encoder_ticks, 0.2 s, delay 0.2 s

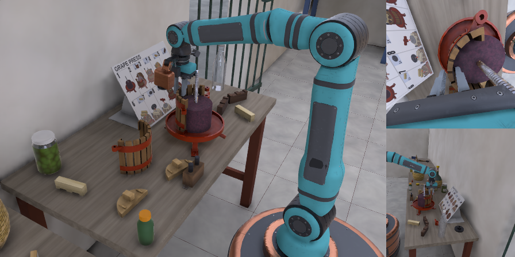R joints -8 1 107 0 73 -101, 648 81 186, 0 0 -100, -95 -32 0, 24. Camera -298 899 837, 61 -58 -55, -67 -74 4
1960,2055,3260,2049,2874,899,24

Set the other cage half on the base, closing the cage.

1919,2034,3208,2049,2947,932,24
